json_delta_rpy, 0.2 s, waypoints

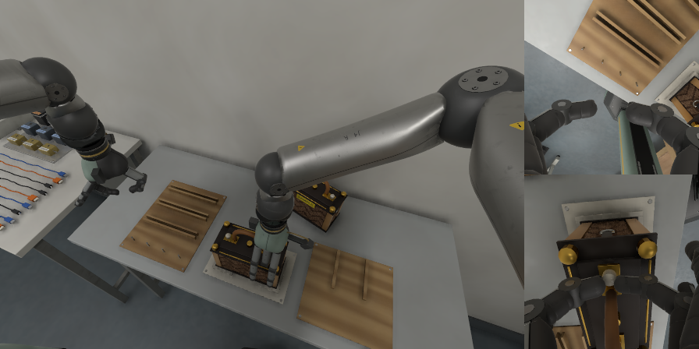R 409 9 140, 0 0 -100, -97 26 0, 7, tips 0 -15 129, 23 77 145, 0 10 130, -23 78 145. L 484 402 252, 0 0 -100, 27 -96 0, 25, tips 0 22 129, 23 -98 133, 0 -21 131, -23 -103 129. Base. Camera 134 10 759, 66 6 -75, 9 -100 0

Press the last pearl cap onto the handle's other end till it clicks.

{"right": {"rotation": {"roll": 0.1, "pitch": -0.2, "yaw": -0.3}, "grip": 0.00, "thumb": {"thumb_x": 0.0, "thumb_y": 8.9, "thumb_z": -5.2}, "index": {"index_x": 0.0, "index_y": 0.5, "index_z": 0.1}, "middle": {"middle_x": 0.0, "middle_y": -13.5, "middle_z": -7.5}, "ring": {"ring_x": 0.0, "ring_y": 0.1, "ring_z": -0.1}}, "left": {"position": {"x": 0.0, "y": -0.3, "z": 0.1}, "rotation": {"roll": 0.3, "pitch": 0.0, "yaw": -0.1}, "grip": 0.21, "thumb": {"thumb_x": 0.0, "thumb_y": -0.1, "thumb_z": 0.0}, "index": {"index_x": 0.0, "index_y": -3.9, "index_z": -3.8}, "middle": {"middle_x": 0.0, "middle_y": -0.4, "middle_z": -0.8}, "ring": {"ring_x": 0.0, "ring_y": 0.4, "ring_z": -0.4}}, "base": {"forward": 0.1, "left": 0.1, "turn_left": 0.0}}
